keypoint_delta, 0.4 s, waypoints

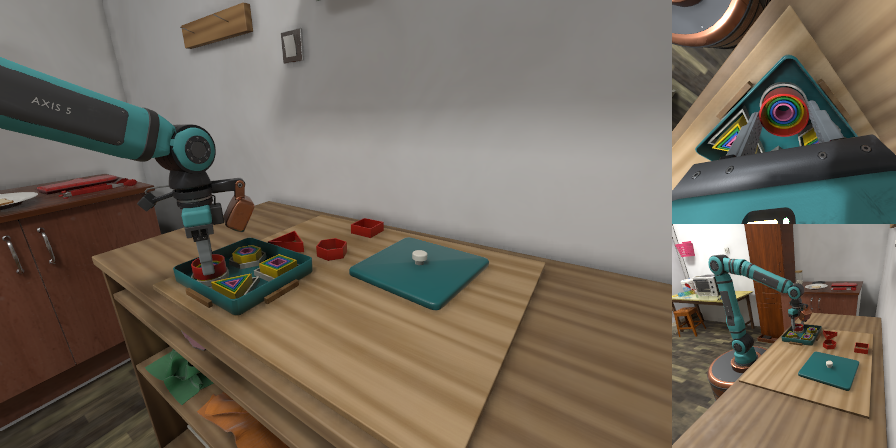R -275 284 601, 1 100 0, -37 0 93, 63. Base. Camera 340, -2 34 94, 100 5 0

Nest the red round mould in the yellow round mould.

R500514502499499500502501492 B500500500
